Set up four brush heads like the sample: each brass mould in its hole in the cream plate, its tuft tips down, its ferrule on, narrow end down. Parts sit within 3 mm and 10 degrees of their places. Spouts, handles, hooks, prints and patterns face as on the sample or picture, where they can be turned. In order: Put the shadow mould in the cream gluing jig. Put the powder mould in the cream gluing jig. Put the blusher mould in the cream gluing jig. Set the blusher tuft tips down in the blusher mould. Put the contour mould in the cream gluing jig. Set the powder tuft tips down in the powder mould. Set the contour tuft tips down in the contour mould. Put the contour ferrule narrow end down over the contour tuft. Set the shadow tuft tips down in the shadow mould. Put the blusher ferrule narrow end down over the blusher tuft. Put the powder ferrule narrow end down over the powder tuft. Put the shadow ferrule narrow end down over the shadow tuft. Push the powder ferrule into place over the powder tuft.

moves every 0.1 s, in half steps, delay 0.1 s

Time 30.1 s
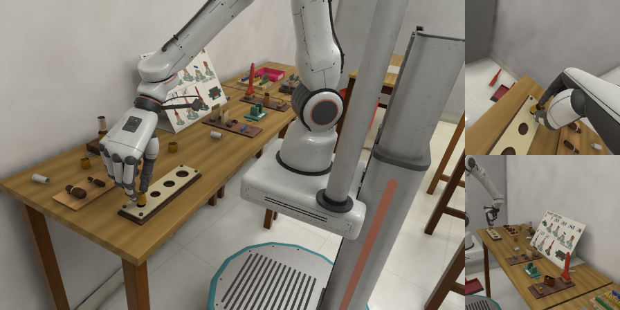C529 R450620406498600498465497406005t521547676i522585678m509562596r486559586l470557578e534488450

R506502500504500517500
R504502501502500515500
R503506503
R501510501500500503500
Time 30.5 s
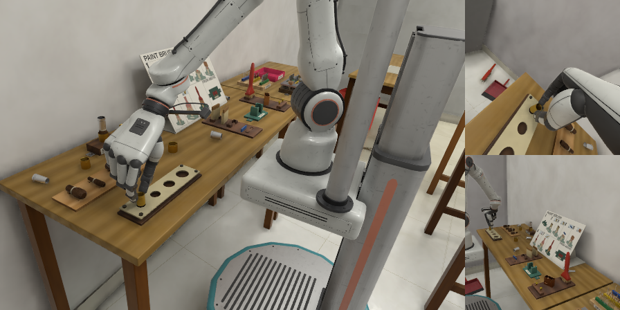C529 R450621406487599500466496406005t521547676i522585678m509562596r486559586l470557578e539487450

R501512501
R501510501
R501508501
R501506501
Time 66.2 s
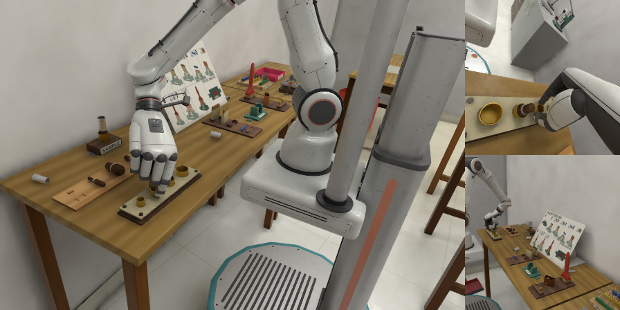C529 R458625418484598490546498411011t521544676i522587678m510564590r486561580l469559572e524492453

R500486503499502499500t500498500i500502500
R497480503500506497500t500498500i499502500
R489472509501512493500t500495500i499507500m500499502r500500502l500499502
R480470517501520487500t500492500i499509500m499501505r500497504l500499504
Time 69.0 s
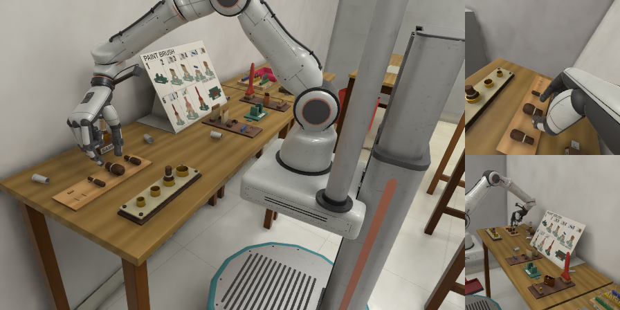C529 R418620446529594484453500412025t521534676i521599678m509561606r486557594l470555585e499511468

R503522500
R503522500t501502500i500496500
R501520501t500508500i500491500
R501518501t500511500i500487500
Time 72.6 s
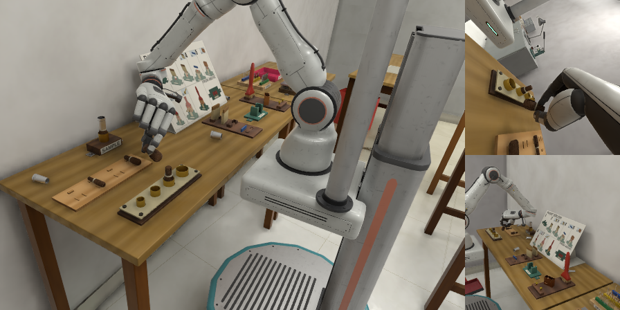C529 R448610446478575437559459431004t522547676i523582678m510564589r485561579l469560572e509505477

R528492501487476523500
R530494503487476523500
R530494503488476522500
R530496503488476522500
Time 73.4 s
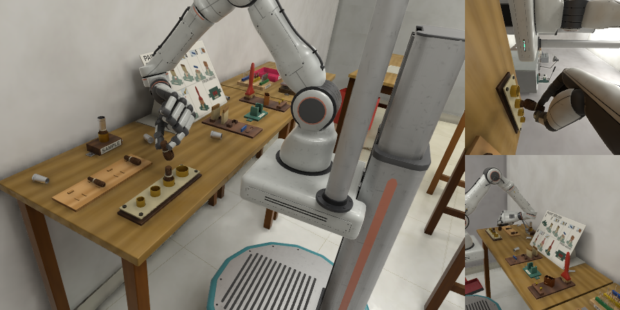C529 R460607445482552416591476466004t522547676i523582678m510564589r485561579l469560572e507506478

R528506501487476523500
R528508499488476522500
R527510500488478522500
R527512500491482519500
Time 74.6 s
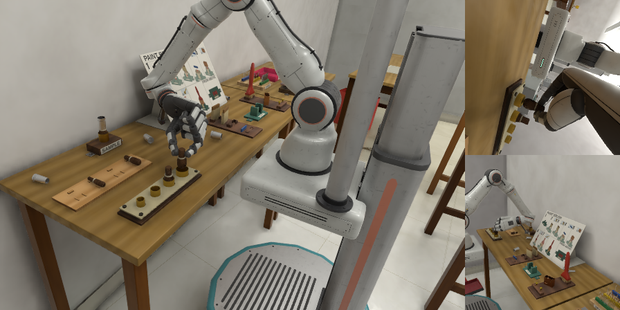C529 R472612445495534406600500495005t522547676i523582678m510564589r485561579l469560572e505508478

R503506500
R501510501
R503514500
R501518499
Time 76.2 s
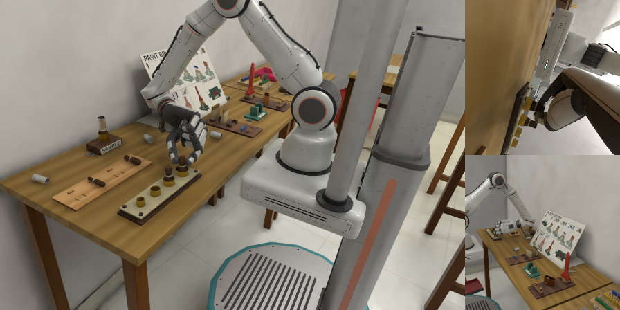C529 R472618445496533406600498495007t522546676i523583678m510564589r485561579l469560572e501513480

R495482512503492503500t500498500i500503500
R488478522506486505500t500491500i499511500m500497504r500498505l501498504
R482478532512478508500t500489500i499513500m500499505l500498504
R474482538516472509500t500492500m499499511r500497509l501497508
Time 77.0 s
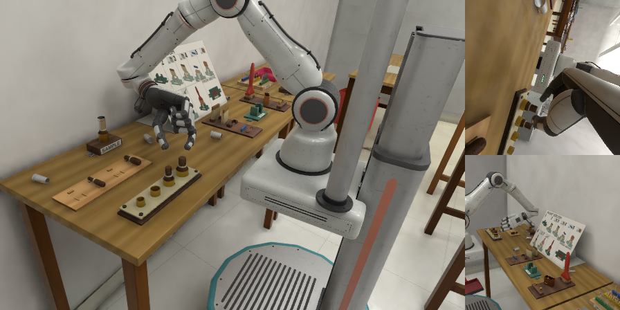C529 R464612457518547414597506524025t522534676i522599678m509563599r486558589l469557580e499513475

R447496508519468512500m500500503r500500503l501500502
R445500498519470512500m500500503r500499502l500500502
R446502491518470513500m500500503r500499502
R446506489516470512500m500500503l501499501
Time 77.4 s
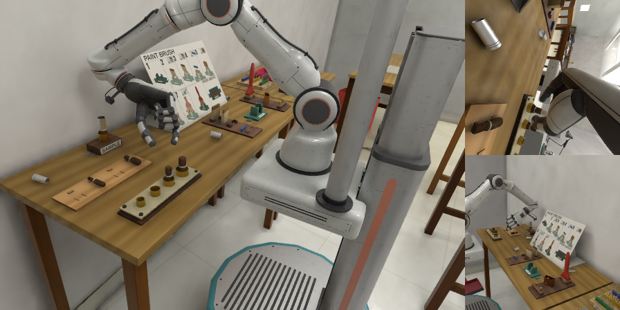C529 R453612460533560428587509548025t522534676i522599678m509562602r486558593l469557583e493517469

R446508489519468512500l501499501
R447510490519468512500
R449510491518470513500
R449510497518470513500
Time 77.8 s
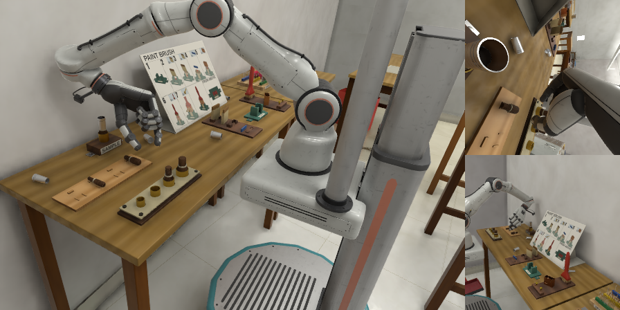C529 R442615459544572446572508569025t522534676i522599678m509562605r486557594l470556584e487523460

R449510500518470513500
R455514502518470513500
R462518503516474512500
R475520504512482511500
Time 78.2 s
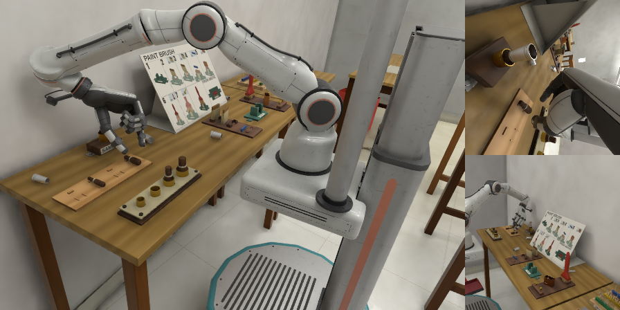C529 R431618460548581466554503584025t522534676i522599678m509562605r486557594l470556584e483529453

R486520504507490507500
R496512502
hold
hold
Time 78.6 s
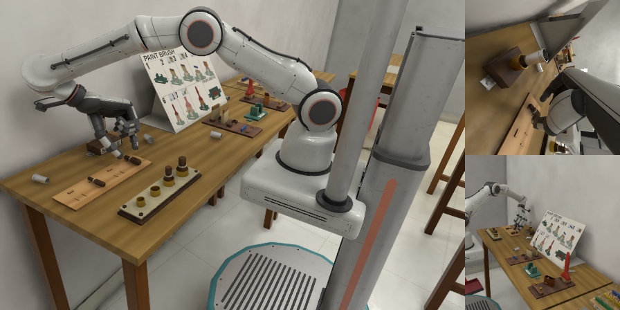C529 R426622461548584475546500589025t522534676i522599678m509562605r486557594l470556584e482532450

hold
R503508503t499504501i499494500
R503516503t500510501i500489500
R504520501499502501500t499511500i500488500
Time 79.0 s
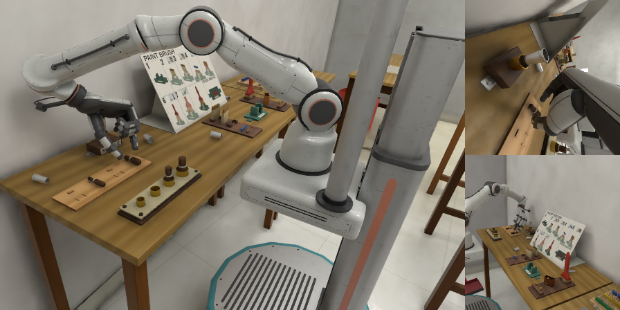C529 R426623461547585476546500589024t522535676i522598678m509562605r486557594l470556584e482531450

R503518500t500512500i500494500
R504514501t500504500i500494500
R503510500t500504500
R503504500t500502499i501495499r500500499
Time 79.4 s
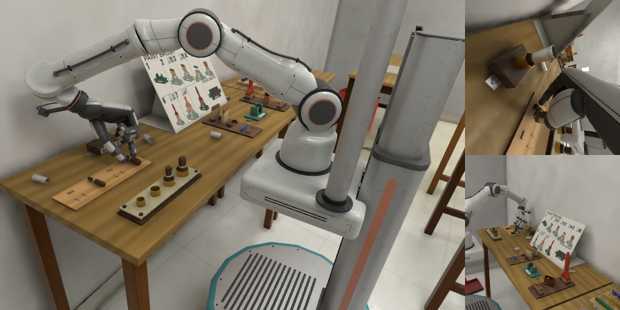C529 R427627461546585475547501588005t521548677i522587678m509562605r486557594l470556584e482533450

Rt500507498i501492498m500500497r500500497l500500498
Rt500501500i500499500m499500500r501500500l501500500
Rt500498500m500500501r500500501
Rt500502499i500498499m500500501r500500501
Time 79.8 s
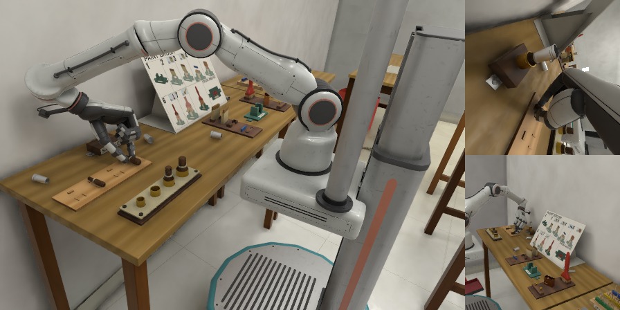C529 R427628461546585475547501588000t521550676i523582678m509562604r486557592l470556583e481533450

Rt501507498i501494498m500500496r499500496l500501497
Rt501509498i502491497r500500496l501500496
R503498500m500500495r500500496l501501496
R506490497503500503500m500500496r500500496l501501496
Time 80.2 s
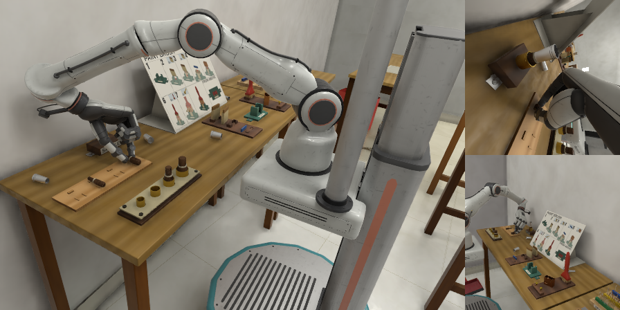C529 R427628461546585475547501588000t522551676i523581678m509562602r486557590l470556581e481533450

R509480490506502505500m500500496r500500496
R516472479511506512500t500505499i500496499m500500496r500501496l500501497
R523472472518508516500t500502500i500498500m500500496r500501496l500501497
R525474463524510519500t500503499m500500496
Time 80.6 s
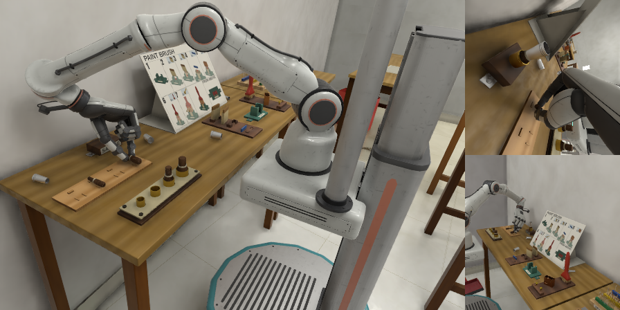C529 R428625459542588478549499587000t522551676i523580677m509563597r486557586l470557577e485527449

R525476458527512521500t500504499i500496499m500500497r499502498
R525476455525512523500t500505498i500495498m500501497r499502498l500500499
R523476456525512523500t501506498i501494498m500501497l500501498
R521476457527512521500t501507498i501494498m500501497r500502498
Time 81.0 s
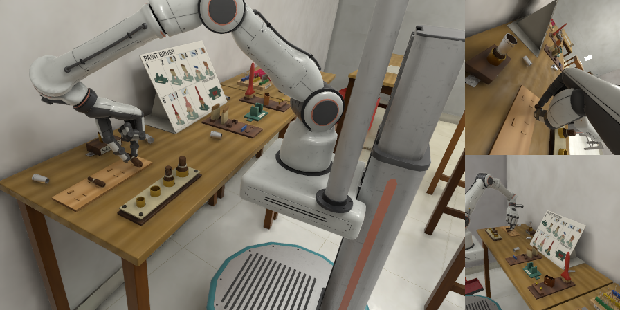C529 R432620451525597492557492582000t521551676i523580678m509563593r486559583l469558575e494516442

R519476455525512520500t501509498i501493498r500502498l500501498
R518476454524512521500m500500498r500502498
R518478454524514521500t501507498i501494498
R516478455527514521500t501508498i501493498
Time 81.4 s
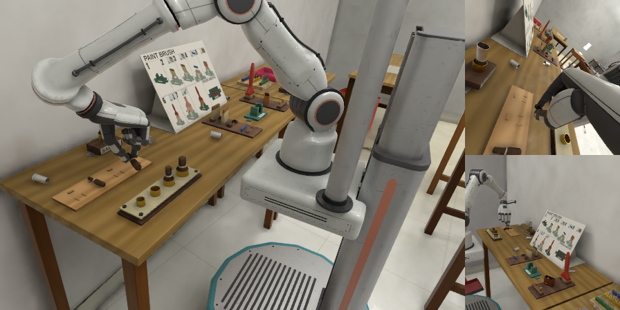C529 R435616442507599510566488574000t522552676i523580678m509564590r486561580l469559573e501510435

R516480455525512520500t501507498i501494498
R518480454524512521500t501508498i501493498
R518482454524512521500i501492497
R519484455525512523500t500509497i501491497
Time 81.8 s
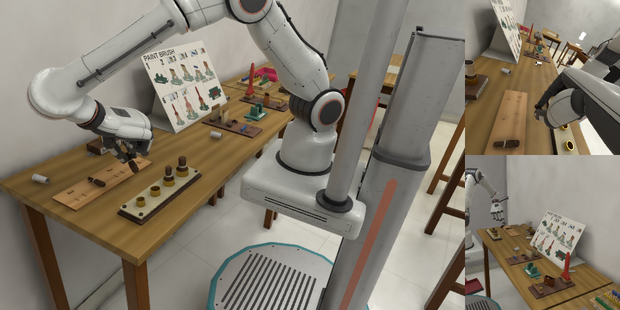C529 R438611433492595530575486565000t522552676i523580678m509564589r486561580l469559572e505509427

R522486455525514523500
R528490458525514523500
R532494462527512521500
R538498467527512521500
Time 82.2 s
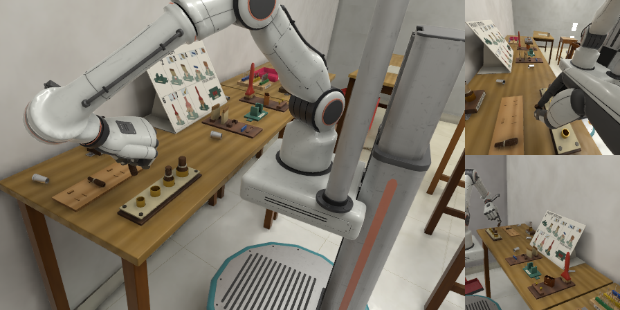C529 R442608424479585549583489555000t522552676i523579678m509564589r486561580l469559572e507511419

R542502471525514523500
R546506477524514521500
R544510481524512521500
R545514484524512521500
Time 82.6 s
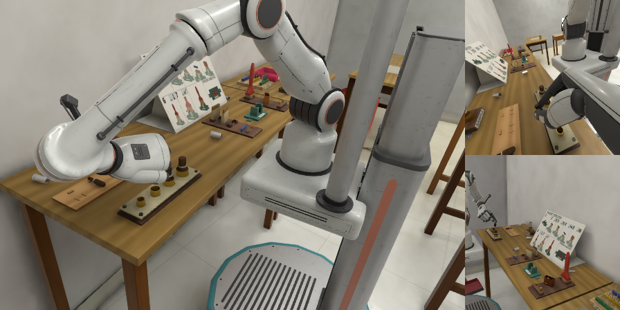C529 R450607418471569567589494545000t522552676i523579678m509564589r486561580l469559572e509514412

R540518488521512519500
R529520494513508512500t501509498i501493498
R520520499506504505500t501508498i501494498
R510510501501502501500t501506499i501495499
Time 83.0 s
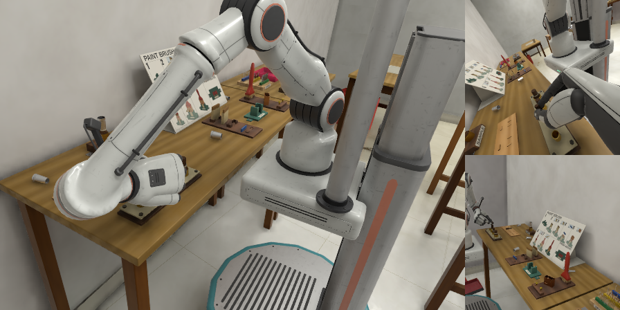C529 R458610415468553578593500538000t522552676i523579678m509564589r486561580l469559572e509518406

Rt500504499i500497499m500499501r500499501l501499501
Rm500499503r500499502l501499502
Rm500499504r500499503l501499503
Rr500499503
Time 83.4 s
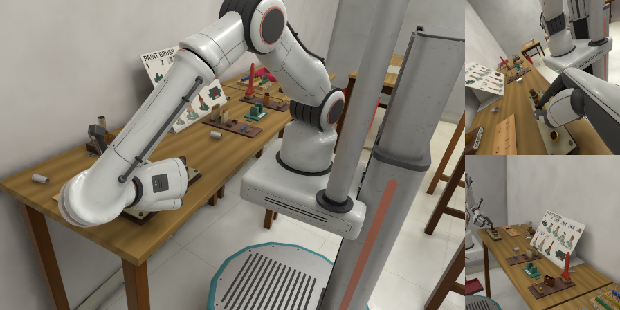C529 R459612415468552579593501537000t522552676i523580678m509563591r486560581l469559573e509519405

R500502500497500500500
R500506500494500500500
R500508503m500500502l501499501
R501512501
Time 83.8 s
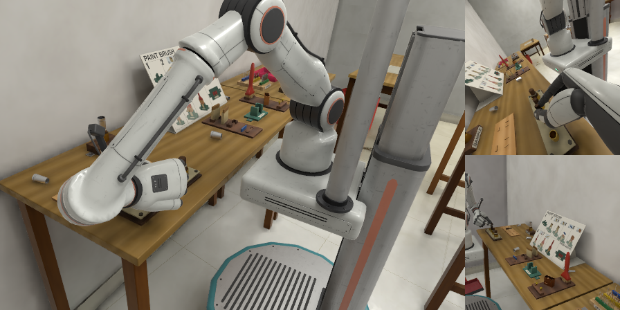C529 R459612415468554578593501537000t522552676i523580678m509563593r486559584l469558575e509519406

R501516501
R501516501
R500516503
R501516501499500499500
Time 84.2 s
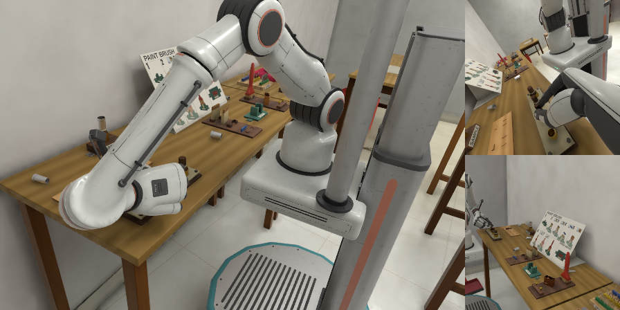C529 R459616415468554578593502537000t522552676i523580678m509563595r486559584l470557576e508520405

R501514501
R501508501
hold
hold
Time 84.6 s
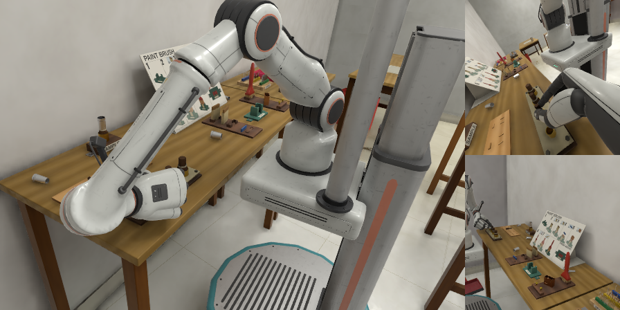C529 R459619415469555578593501537000t522552676i523580678m509563595r486559584l470557576e507522404

hold
Rt500502499i500498499
R500496500t501500500i500499500
Rt500499500i500501500
R501494501t500499500i500502500
R502484504499500501500t500498500i500503500
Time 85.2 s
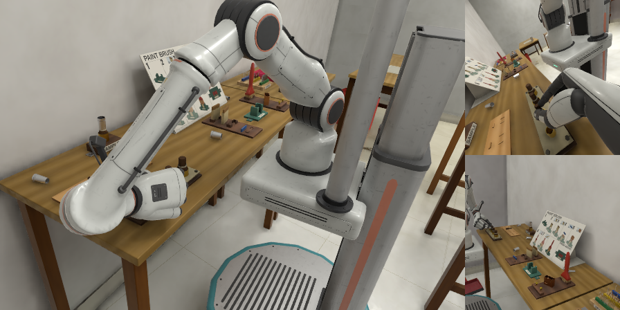C529 R459619415469555578593501537000t522550677i523581678m509563595r486559584l470557576e507522404

R499472504496502504500t500497500i499503500
R492460509495504506500t500492500i499509500m500500503r500499503l500499502
R482450516492506509500t500487500i499513500r500498506l500500504
R472450525491510510500t500488500i499513500m500501505r500498507l500500504
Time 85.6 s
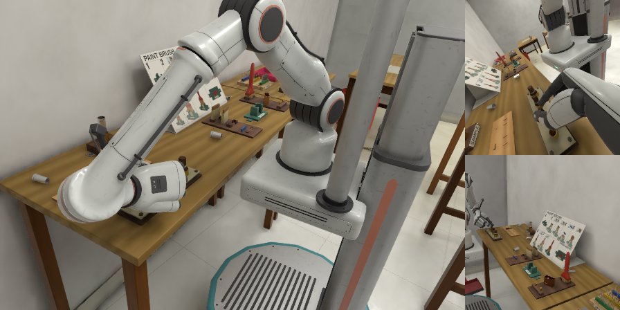C529 R458613416468556577593504536006t521546677i522585678m509563596r486559585l470557577e509518407

R465454530491514513500m500500503r500499506l500501504
R462466530488518513500m499500503l500500502
R465476527485520513500m499500503l500500502
R470484521485520513500i500501500r500500501
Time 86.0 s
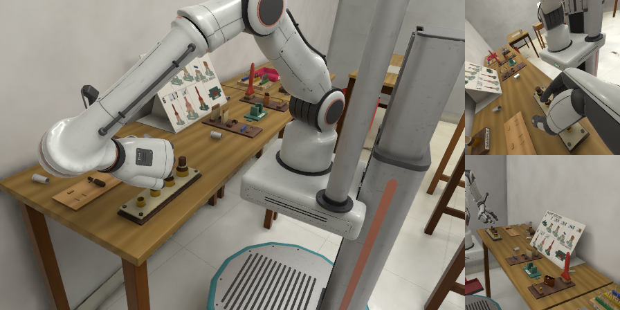C529 R451604421471560575596516525024t521535677i521598678m509563601r486557593l469557582e509512415

R478488515486518512500m500500502l501499502
R489492509490510508500m500499502
hold
Rm500499502l500499501
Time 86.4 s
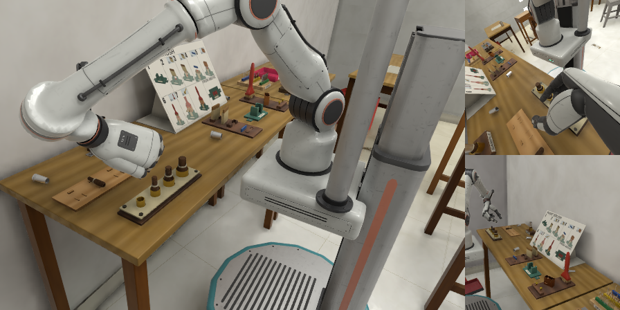C529 R445602424476565572596525510025t521534677i522599678m509563604r486557594l470556584e507510420

hold
hold
Rt500495501i499507501
Rt500480503i499522503
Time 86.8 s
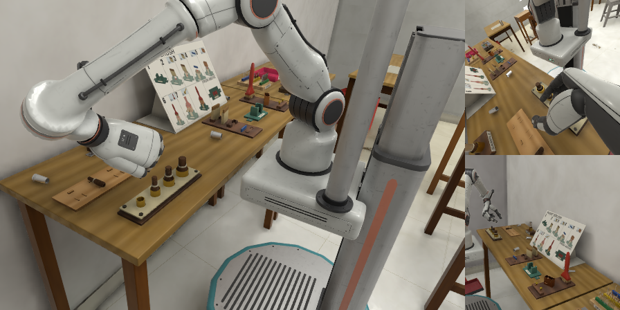C529 R446602424475565572596525511025t521534677i522599678m509562605r486557594l469555585e507510420

Rt500467502i499539500
Rt500458498i500539497
Rt500469496i501526496
hold
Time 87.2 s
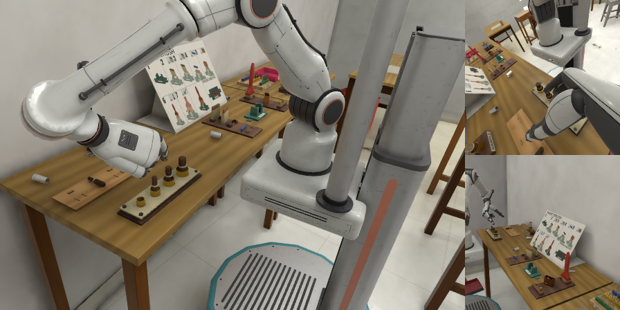C529 R446602424475565572596525511087t521494678i521643678m509562606r486557594l469555585e507510420

hold
hold
hold
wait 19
R493500502499502501500t500506502i500493502
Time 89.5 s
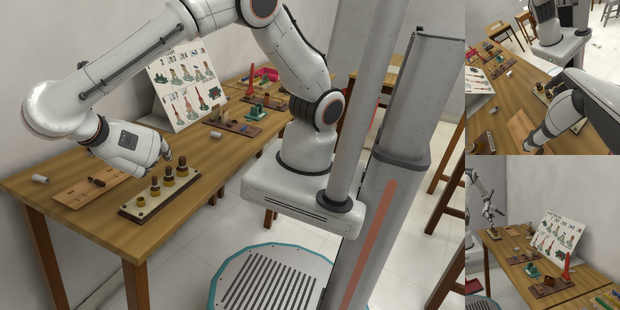C529 R446602424475565572596525511099t521485675i522648676m509562606r486557594l469555585e507510420

R483500504496506504500t500512501i500486502
R475500504490512508500t500515501i500483501
R472500504485516511500t500511500i500487500
R471500506484518512500t500510500i500489500
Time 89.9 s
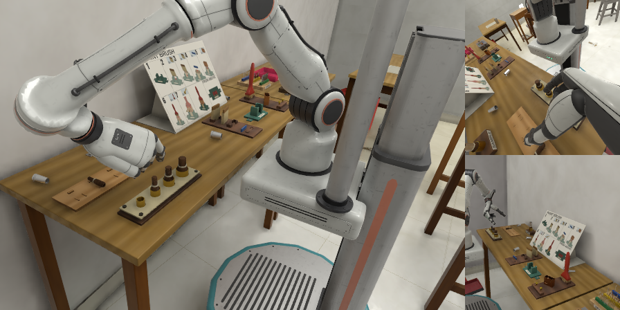C529 R442602425477567571596528505080t521496677i522634678m509562606r486557594l469555585e505511421

R472500507482520514500t500512500i500487500
R473502506479520514500t500512500i500487500
R472502504481520512500t500510500i500488496
R471502506481522512500t500510499i500488486
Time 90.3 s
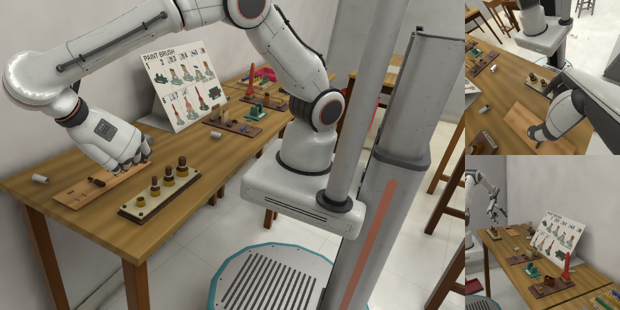C529 R436603425481574565592536486058t521510677i522618678m509562606r486557594l469555585e503511426

R471504506481522512500t500509495i501488479
R471506506482522514500t500509491i502490484
R471506506482522514500t501510483i502491492
R469506507481522512500t500505490i500496499
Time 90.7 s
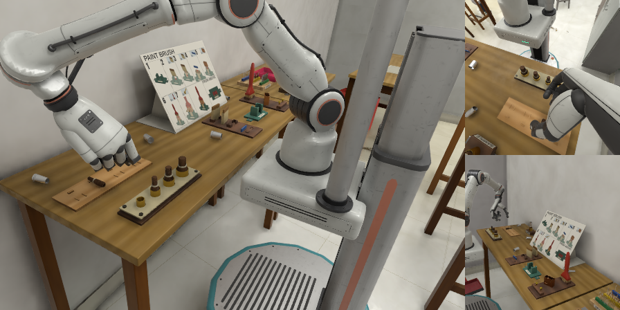C529 R429605425485581557584541465037t521523672i523601658m509562606r486557594l469555585e500512431

R469508507481522512500t501505489i500497500
R468510506482522511500t501504493
R468510506482522511500
R468508506484522512500t501503498
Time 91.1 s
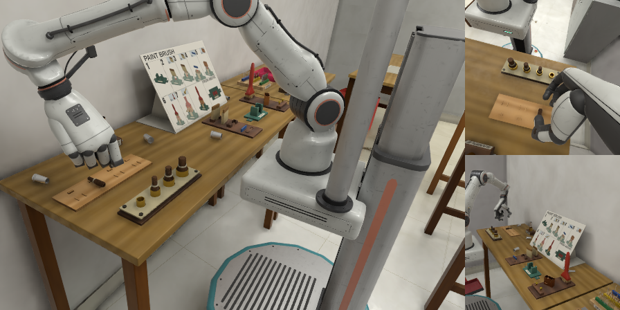C529 R421608426487587548573541445026t523531657i524596657m509562606r486557594l469555585e498513436

R469508507484524512500t500503500
R469512507482524511500t500503500
R468512506482522511500i500499499
R465512506484524512500t501504499i501496499m500500498r500500498l501501499
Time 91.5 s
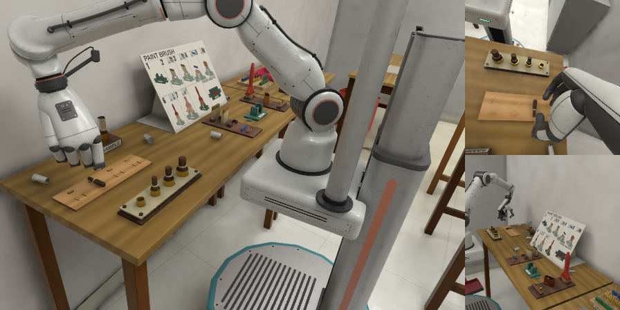C529 R414611427489591539558538428023t523535655i524596657m509562606r486557594l469555585e495514441

R465514506482524511500t500501500i500499500m500501500r499500500l501500500
R466516507483524509500t500502499i500498499m500500499r500500499l501500499
R466516507483524509500t500501500i499501500m500500501r500500501l500500501
R466516504483526509500i500501500
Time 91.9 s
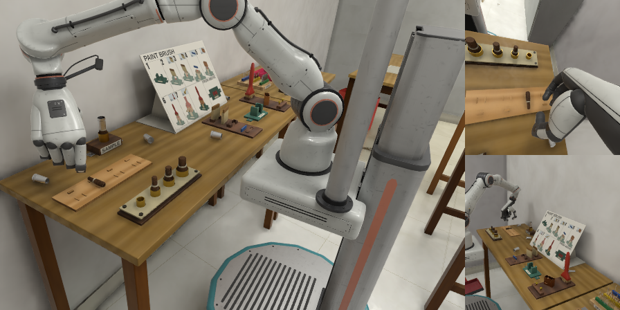C529 R405614427489595530541532414019t523537654i524594656m509562605r486557593l470555584e493516446

R465516506485526511500
R465516506485526511500
R465516506483526509500
R464518507485526508500
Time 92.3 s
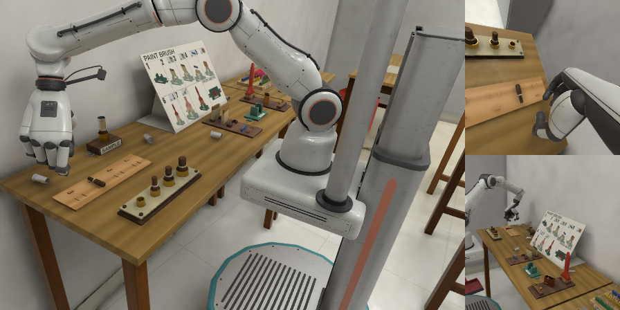C529 R397618428488597521520523405019t524538654i524595656m509562605r486557594l470556585e491518450

R462518506486526509500
R462518503486526509500
R462516506486526509500
R461516505486526509500
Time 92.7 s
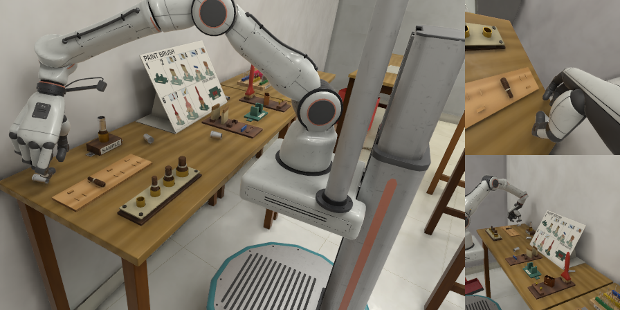C529 R388623429487598513499513401019t524538654i524595656m509562605r486557594l470556585e489521454

R461516505486526509500
R465518503489524509500
R470520503492518506500
R483520501494510503500
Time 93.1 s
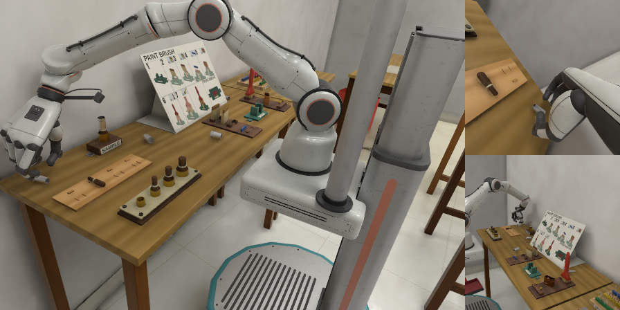C529 R378627429484598506479503402019t524538654i524595656m509562605r486557594l470556585e487524456

R492516500
R499508499500502503500
hold
hold
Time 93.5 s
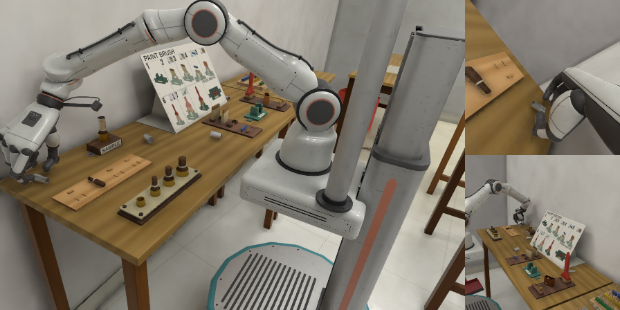C529 R375631429483598505474500403019t524538654i524595656m509562605r486557594l470556585e485527457

hold
R501510501
R501520501499498499500t501502500i500498500
R504522501t501508500i501492500
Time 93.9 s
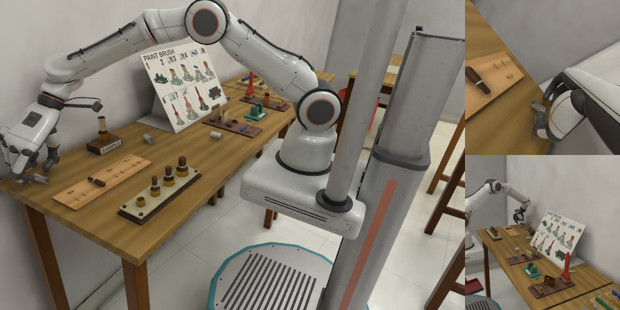C529 R375631429482598505474500403019t524538654i524595656m509562605r486557594l470556585e485527457

R501516501t500501500i500499500
Rt500502499i500498499m500500499r500500499l500500498
R503500500t500498500i500498500m500500501r499500500l501500500
R504498501t500502500i500496501
